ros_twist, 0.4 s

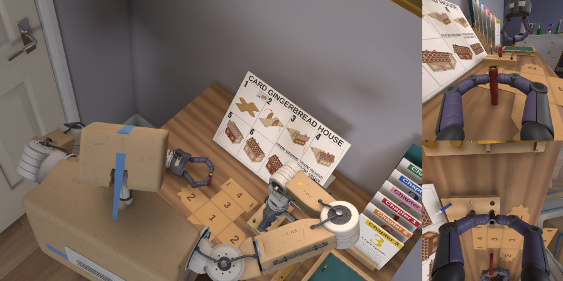R 329 -314 89, 0 1 -100, -96 29 0, 7, tips 0 -13 129, 0 11 130. L 400 -74 65, 12 -99 -3, -99 -12 0, 8, tips 0 14 129, 0 -11 130. Base. Camera -429 -382 1628, 51 20 -84, 47 -88 8

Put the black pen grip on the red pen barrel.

right_twist: {linear: {x: 0.033, y: 0.116, z: 0.059}, angular: {x: 0.00, y: -0.01, z: 1.60}}
right_gripper: {position: 0.000}
right_thumb: {thumb_x: 0.000, thumb_y: 0.000, thumb_z: 0.000}
right_index: {index_x: 0.000, index_y: 0.000, index_z: 0.000}
left_twist: {linear: {x: 0.000, y: 0.000, z: 0.000}, angular: {x: 0.00, y: 0.00, z: 0.00}}
left_gripper: {position: 0.000}
left_thumb: {thumb_x: 0.000, thumb_y: 0.000, thumb_z: 0.000}
left_index: {index_x: 0.000, index_y: 0.000, index_z: 0.000}
cmd_vel: {linear: {x: 0.000, y: 0.000}, angular: {z: 0.000}}
